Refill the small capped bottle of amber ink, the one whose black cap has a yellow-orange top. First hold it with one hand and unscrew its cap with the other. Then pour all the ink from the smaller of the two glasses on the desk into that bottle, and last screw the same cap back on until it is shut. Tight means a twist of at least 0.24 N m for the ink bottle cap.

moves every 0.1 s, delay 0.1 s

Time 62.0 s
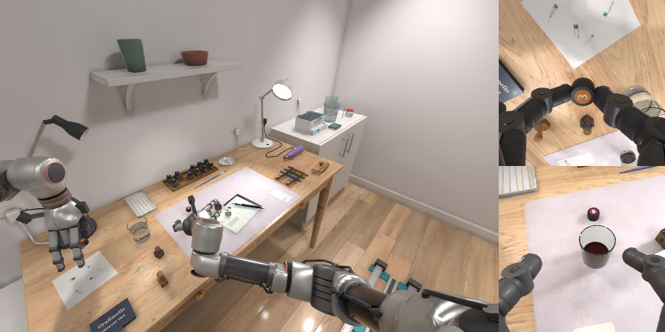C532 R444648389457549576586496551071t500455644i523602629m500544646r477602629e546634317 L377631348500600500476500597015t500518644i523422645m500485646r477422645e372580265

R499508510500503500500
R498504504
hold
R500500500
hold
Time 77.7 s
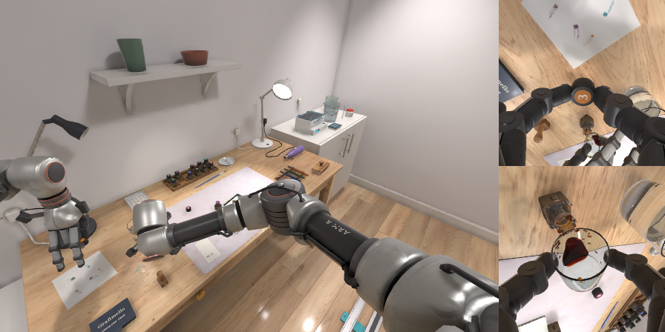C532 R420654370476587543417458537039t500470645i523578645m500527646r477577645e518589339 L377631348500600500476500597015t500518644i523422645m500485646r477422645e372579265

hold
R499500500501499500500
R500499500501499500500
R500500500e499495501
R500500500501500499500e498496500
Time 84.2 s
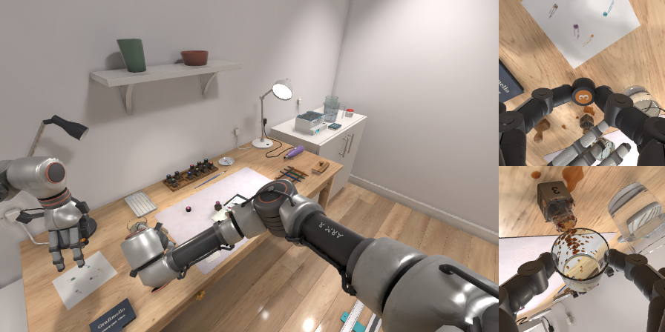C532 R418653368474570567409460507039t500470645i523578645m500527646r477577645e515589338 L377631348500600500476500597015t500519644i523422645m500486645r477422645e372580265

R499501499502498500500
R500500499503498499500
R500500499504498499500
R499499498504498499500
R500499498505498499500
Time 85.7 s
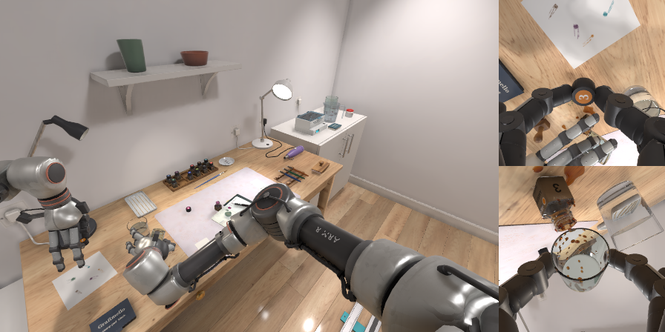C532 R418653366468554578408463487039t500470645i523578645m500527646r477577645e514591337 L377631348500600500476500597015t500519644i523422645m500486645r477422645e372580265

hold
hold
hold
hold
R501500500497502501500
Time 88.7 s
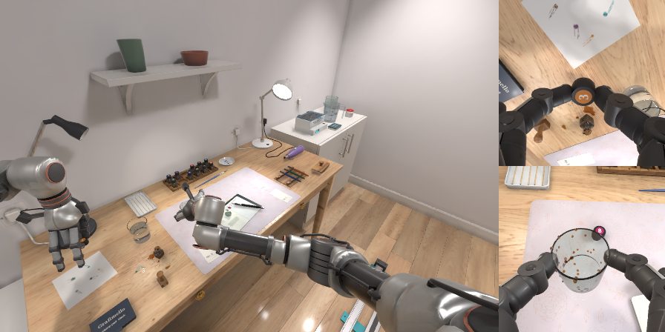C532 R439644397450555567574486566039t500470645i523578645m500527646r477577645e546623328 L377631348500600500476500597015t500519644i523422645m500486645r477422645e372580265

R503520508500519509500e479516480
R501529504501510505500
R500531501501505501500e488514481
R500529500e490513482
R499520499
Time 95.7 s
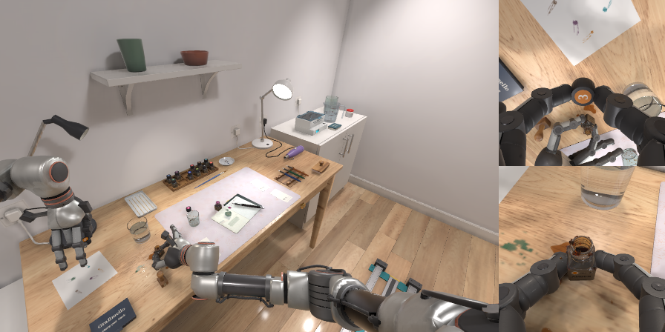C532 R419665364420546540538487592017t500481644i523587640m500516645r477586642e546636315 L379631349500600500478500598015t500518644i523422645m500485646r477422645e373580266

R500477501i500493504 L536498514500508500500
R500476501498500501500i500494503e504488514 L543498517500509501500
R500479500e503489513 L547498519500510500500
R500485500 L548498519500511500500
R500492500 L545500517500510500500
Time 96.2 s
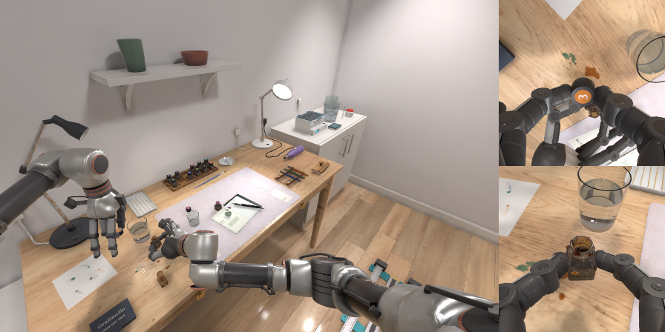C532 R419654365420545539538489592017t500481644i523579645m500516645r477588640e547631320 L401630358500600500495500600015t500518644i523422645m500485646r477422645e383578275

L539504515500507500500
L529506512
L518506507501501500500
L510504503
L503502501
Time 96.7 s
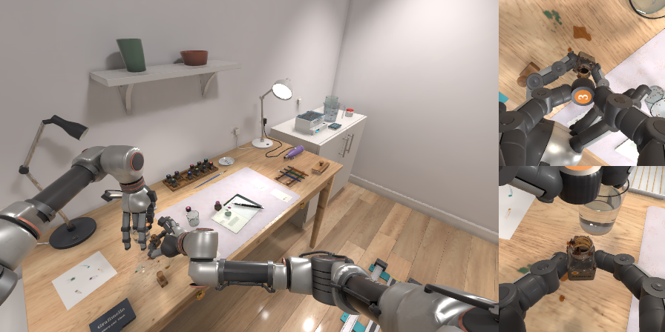C532 R419652365420545539538489592017t500481644i523579645m500516645r477588640e547630321 L417632364500600500504500600015t500518644i523422645m500485646r477422645e397577283

hold
hold
L500504500
L500510500
L501517500
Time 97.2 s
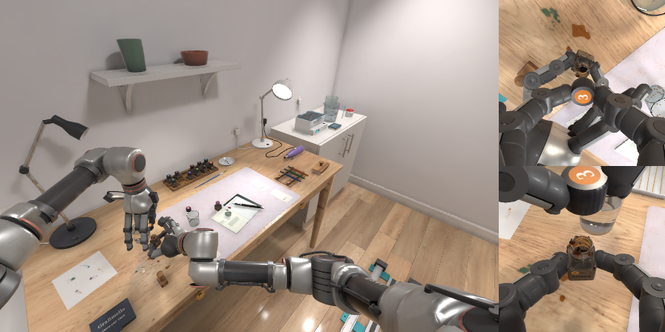C532 R419652365420545539538489592017t500481644i523579645m500516645r477588640e548630321 L418634365500600501504499600015t500518644i523422645m500485646r477422645e397578284

L501522500499501500500
L500520500
L500514500
L500510500
L500508500
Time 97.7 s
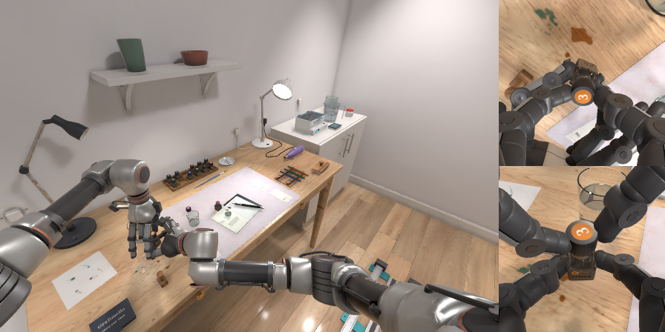C532 R419653365420545539538489592017t500481644i523579645m500516645r477588640e548630321 L418643365500600500505500600015t500518644i523422645m500485646r477422645e399582284

L500506500
L500503500500503500500
L500502500500522500500
L499501500500543500500
L498501500500552500500
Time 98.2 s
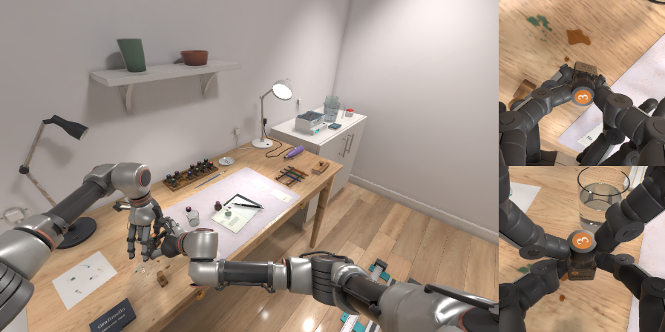C532 R419653365420545539538489592017t500481644i523579645m500516645r477588640e548630321 L418645365500600500528500596015t500518644i523422645m500485646r477422645e400583284

L499501500500554499500
L499501501500554499500
L499501501500554500500
L500501501501554500500
L500501501501554500500
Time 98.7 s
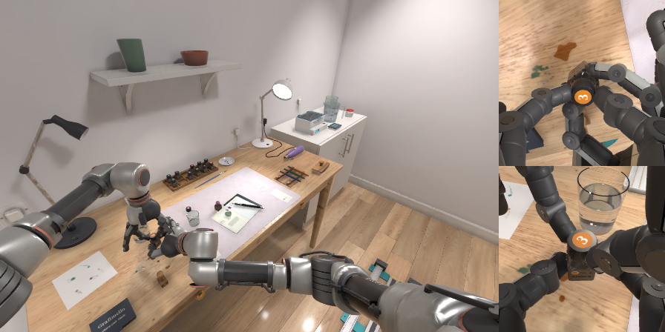C532 R419653365420545539538489592017t500481644i523579645m500516645r477588640e547630321 L417645365500600500597500526015t500518644i523422645m500485646r477422645e400582284

L500501501500554500500e503502501
L500501501500553500500
L500501501500553500500
L501501501500554500500
L501501501500554500500
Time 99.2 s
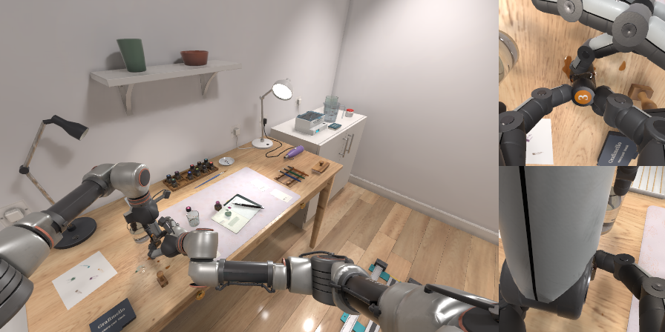C532 R419653365420545539538489592017t500481644i523579645m500516646r477588640e547630321 L417646365500600500572500431015t500518644i523422645m500486646r477422645e400582284

L501501501500550500500t500485494m500522490
L501501501500531500500t500495498m500508497
L501501501500511500500t500501500m500499500
Lt500501500
Lt500501500m500498500
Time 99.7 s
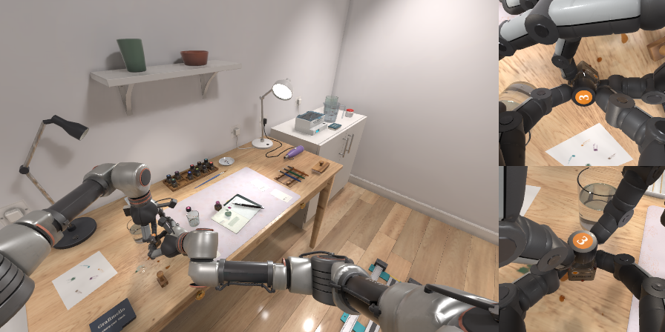C532 R419653365420545539538489592017t500481644i523579645m500516646r477588640e548630321 L417646366500600499521499402018t500521644i523422645m500484646r477422645e401581285

Lt500501500m500498500
L500500500500496500500
L500499500500477500500
L501497499500457500500
L501498499500448500500
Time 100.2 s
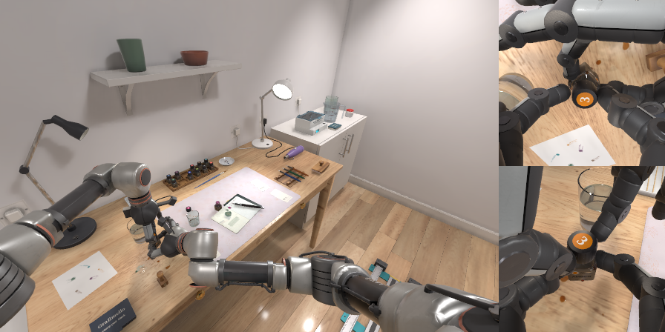C532 R419652365420545539538489592017t500481644i523579645m500516645r477588640e548630321 L417645366500600499544499410022t500522645i523422645m500482646r477422645e401581285

L500499499500446500500
L499500499500446500500t500499500
L500500500500446500500
L500500500500446500500
L500500499500447500500
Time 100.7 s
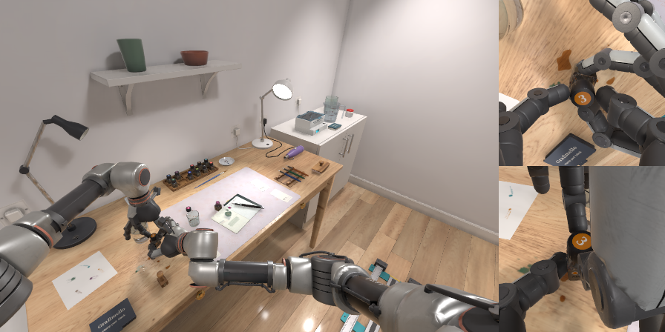C532 R419652365420545539538489592017t500481644i523579645m500516645r477588640e548630321 L418645365501600500600499492022t500521645i523422645m500482646r477422645e400581284

L500500499500447500500e500505500
L500500500500446500500
L501500500500446500500
L501500500499446500500
L500500500499446500500
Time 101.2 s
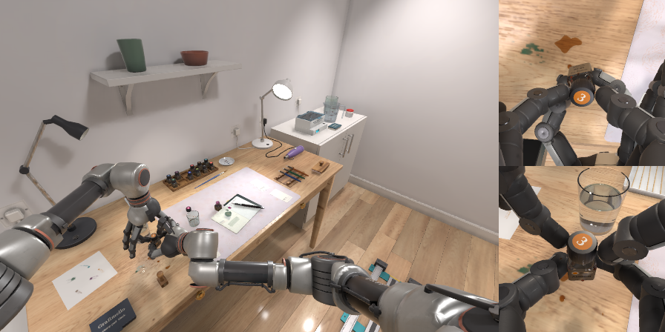C532 R419653365420545539538489592017t500481644i523579645m500516645r477588640e548630321 L418645365501600500559500581022t500521645i523422645m500482646r477422645e400583284

L500500500500450501500
L500500500500469501500
hold
hold
hold
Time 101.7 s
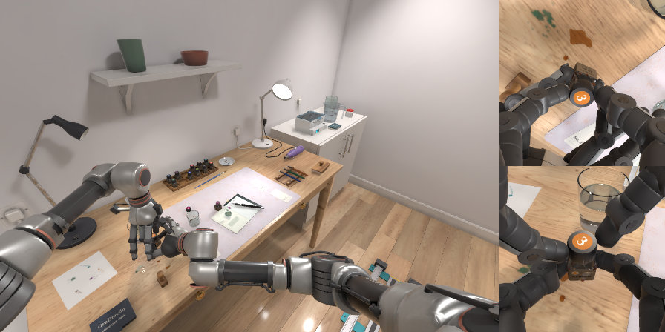C532 R419653365420545539538489592017t500481644i523579645m500516645r477588640e548630321 L418645365500600500504500600022t500521645i523422645m500482646r477422645e400583284

L501500500m500501500
Lt500498500i500475484m500499500r500475484
Lt500496500
hold
Lt500495498i500495495m500510497r500495496
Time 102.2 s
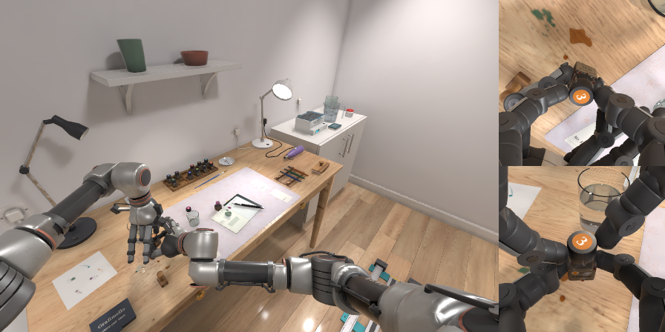C532 R419652365420545539538489592017t500481644i523579645m500516645r477588640e548630321 L418645365500600500505500600021t500519645i523401632m500481646r477401632e400583284

Lt500483492i500502502m500528487r500504503
Lt500473485i500506505m500542474r500506505
L500500500500503500500t500470483i500506505m500543471r500506505
L500500501500522500500i500506505r500506505
L500500501500543500500t500471484i500506505m500542472r500507505
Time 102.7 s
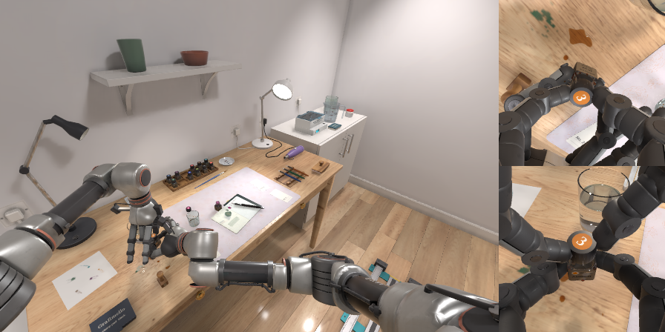C532 R419652365420545539538489592017t500481644i523579645m500516645r477588640e548630321 L418645365500600500511500599015t500517643i523404635m500484645r477404635e401583284

L500499500500552499500i500507505r500507505
L500499500500554499500i500505503r500506504
L500500501501554500500t500472485i500503502r500506503
L500500501501554500500i500504502m500542473r500504502
L500499501500554499500i500505503r500504502
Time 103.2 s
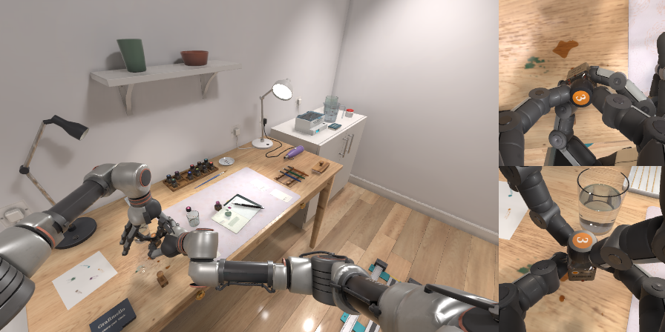C532 R419652365420545539538489592017t500482644i523579645m500516645r477588640e548630321 L418646365500600500589500545015t500516643i523411640m500484645r477414641e401582284

L500499501500554500500i500504502r500505502
L500500501501554500500i500504502e500502500
L500499501500554499500r500505502
L500499500500553500500i500503501
L501500500500553500500
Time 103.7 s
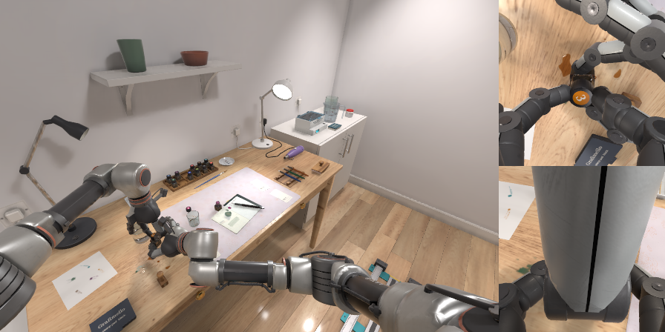C532 R419652365420545539538489592017t500482643i523579645m500516646r477588640e548630321 L418646365500600499585499447015t500516643i523417643m500484645r477421644e401582284

L501500501500554500500i500503501
L501499501500550499500t500479490m500533482
L500499501500531499500t500492497i500500501m500512495
L500499501500511500500t500501500i500498499m500499500
hold
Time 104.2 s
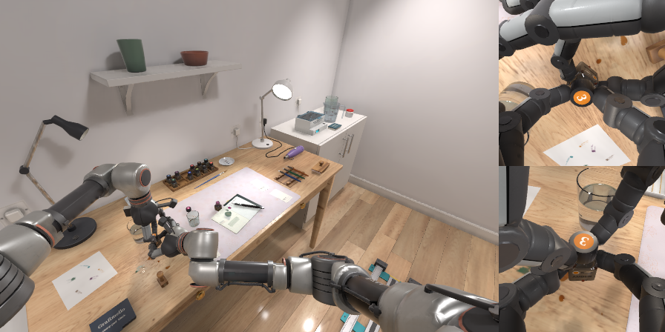C532 R419653365420546539538490592017t500482643i523579645m500516646r477588640e548630321 L418646366500600500522499402016t500518644i523420644m500484645r477421645e401581285

L500500500500496500500t500500499m500499500
L500500500500477500500
L500500500500456500500
L500500500500447500500t500498499
L499500499500446500500t500498499
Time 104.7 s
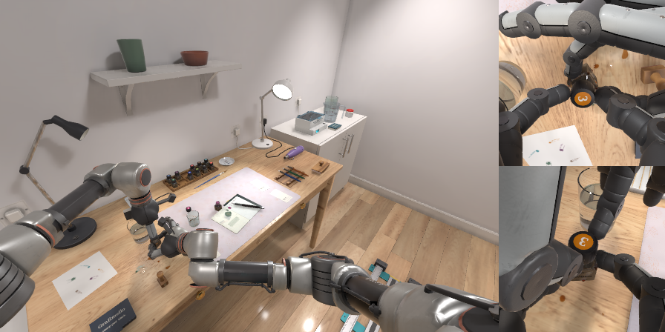C532 R419653365420545539538489592017t500482643i523579645m500516646r477588640e548630321 L418646366500600500562499421020t500520644i523419643m500482645r477422645e401581285

L500500499500447500500t500497499
L500500500500447500500
L500500500500446500500
L500500500500446500500e500505499
L500500499499446500500t500498500
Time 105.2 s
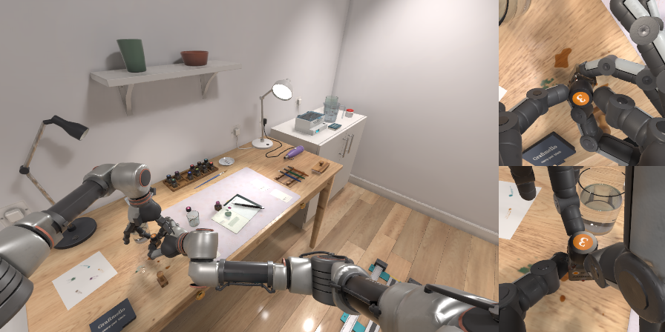C532 R419653365420545539538489592017t500482643i523579645m500516646r477588640e548630321 L418646365501600500599499512020t500519643i523419643m500481646r477422645e400581284

L500500499499446500500
L500500500500446501500
L500501500500446501500m500502499
L500500499500447500500
L501500499500450500500
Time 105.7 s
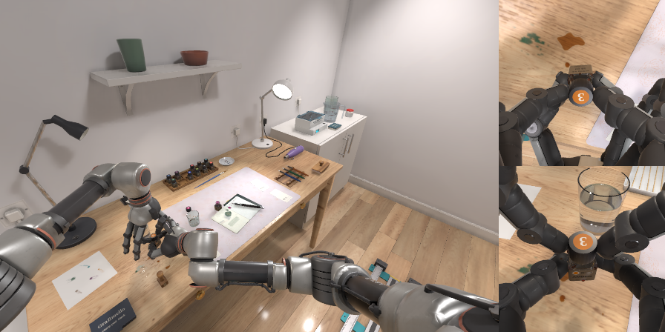C532 R419652365420545539538489592017t500482643i523579645m500516646r477588640e548630321 L418645365500600500541500591019t500519643i523419643m500481645r477422645e401583284

L500500500500469500500m500502499
L500500500500490500500
Lm500503499
hold
hold
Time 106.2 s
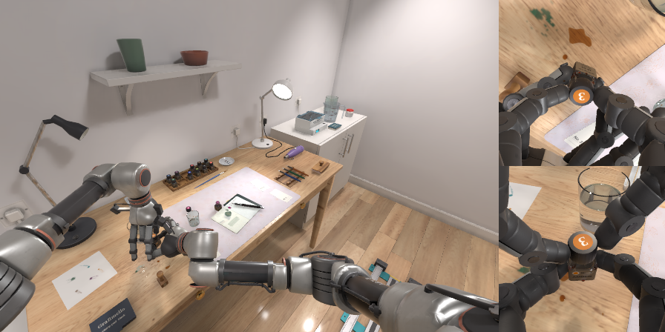C532 R419652365420545539538489592017t500482643i523579645m500516646r477588640e548630321 L418645365500600500505500600019t500519643i523419643m500482645r477421644e400583284

hold
hold
Lm500503500
hold
Lt500498499
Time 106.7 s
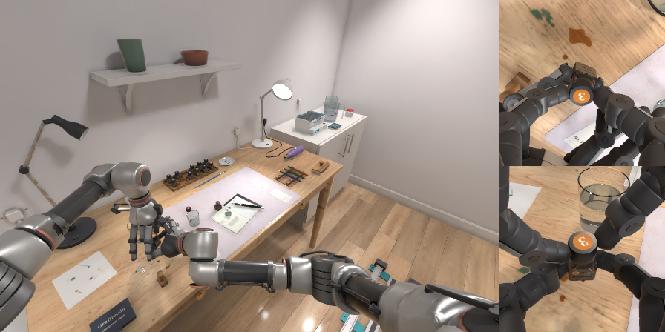C532 R419652365420545539538489592017t500482643i523579645m500516646r477588640e548630321 L418645365500600500505500600019t500519643i523419643m500482645r477421644e400583284

Lt500501500i500488493m500502500r500486493
Lt500489496i500482489m500520492r500480488
Lt500477490i500490494m500535481r500488493
Lt500470484i500503502m500543471r500499499
Li500506504m500541472r500505503
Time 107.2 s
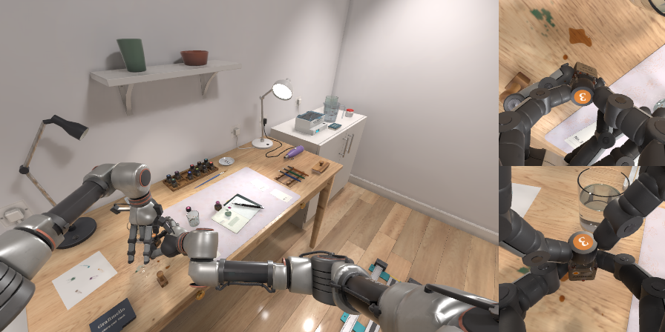C532 R419652365420545539538489592017t500482643i523579645m500516646r477588640e548630321 L418645365500600500505500600015t500518643i523405636m500485645r477405636e400583284

L500500501500516500500t500470484i500507504m500542472r500505504
L500500501500538500500i500507504r500507504
L500500500500550500500i500507504m500543471r500506504
L500500500500553500500i500507504
L499500501500554499500i500506503m500542472r500504502
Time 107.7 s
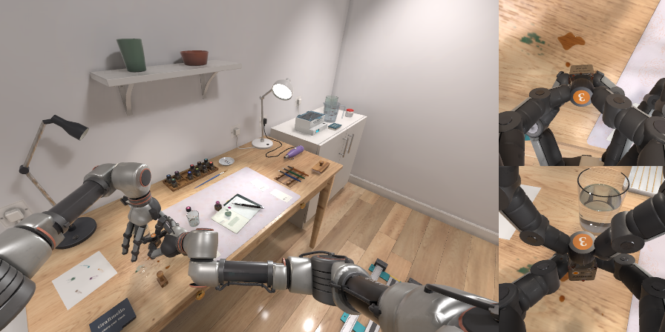C532 R419652365420545539538489592017t500482643i523579645m500516646r477588640e548630321 L418645365500600499559500581014t500517643i523416642m500484645r477414642e401582284

L500500501500554499500
L500500500501554500500
L500500500501554500500t500472485i500502501r500502501
L500500501500554500500e502502500
L500499501500554499500r500503501
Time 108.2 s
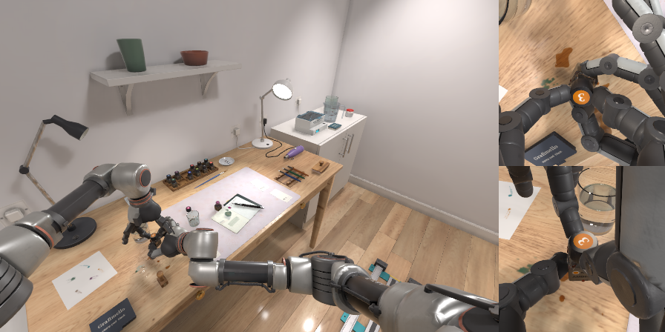C532 R419652365420545539538489592017t500482643i523579645m500516646r477588640e548630321 L418646365500600500600500491014t500517643i523421645m500484645r477418644e400581284

L500500501500553499500
L500500501500553500500
L501500501500554500500r500502501
L501499500500553500500
L501499500501538500500t500477488i500497498m500536478r500497499
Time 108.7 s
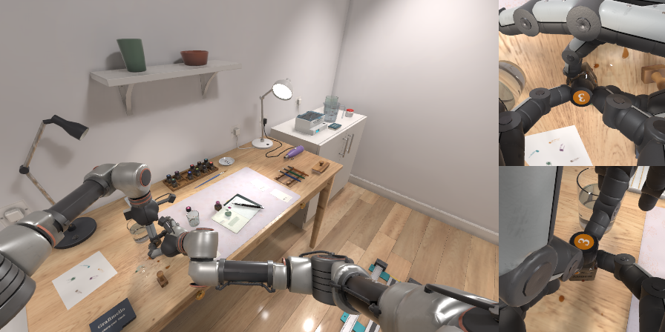C532 R419652365420546539538489592017t500482643i523579645m500517646r477588640e548630321 L418646366500600499544499410014t500517643i523422645m500485645r477422645e401581285

L500500501500516500500t500491496i500486492m500518492r500486492
L500500501t500505501i500480488m500497500r500483490
Lt500508502i500483489m500492502r500481486
Lt500507502i500488491m500490502r500487490
Lt500506501i500493494m500493501
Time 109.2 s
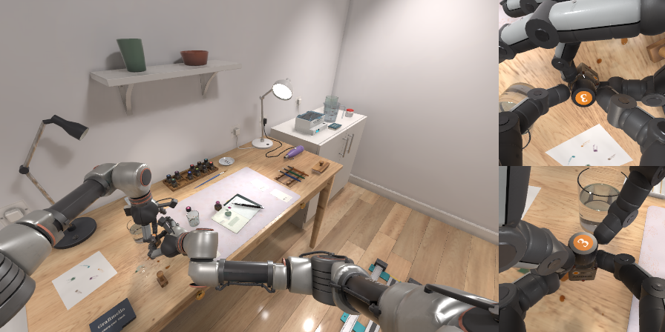C532 R419652365420545539538490592017t500482643i523579645m500516646r477588640e547630321 L418646366500600499522499402025t500523644i523403634m500480646r477403633e401581285

Lt500503500m500498500
L500500500500499500500t500501500
L500500500500484500500
L500500499500462500500
L500501499500449500500
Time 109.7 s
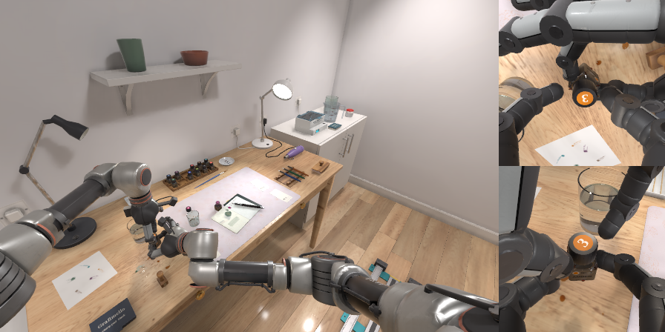C532 R419652365420545539538489592017t500482643i523579645m500516646r477588640e548630321 L418645366500600499539499408032t500526645i523397629m500476647r477398629e401581285

L499500500500446500500
L500500500500446500500
L500500500500447500500t500499500
L500500499500463500500
L500500500500485500500
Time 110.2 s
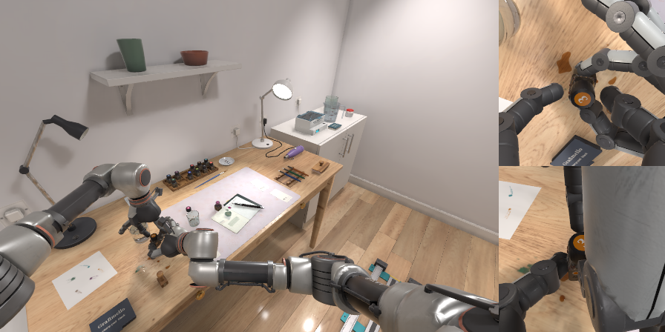C532 R419652365420545539538489592017t500482643i523579645m500516646r477588640e548630321 L418646366501600500598499482032t500525645i523397629m500476647r477398629e401581284

L500500500500497500500
hold
hold
hold
hold
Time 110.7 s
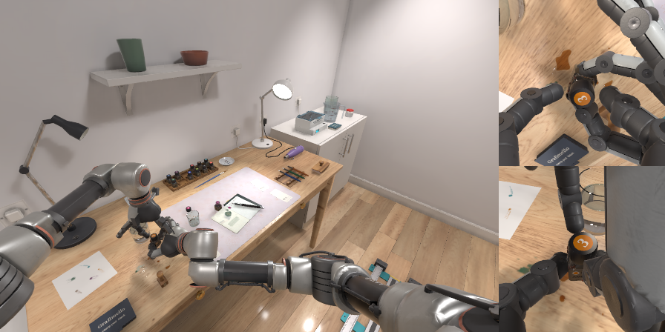C532 R419652365420545539538489592017t500482643i523579645m500516646r477588640e548630321 L418646365501600500599499489031t500525645i523397629m500476647r477398629e401581284

hold
hold
Lt500498499m500503499
L500499500t500491497i500504503m500514495r500503503
Lt500498499i500500501m500503499r500499500
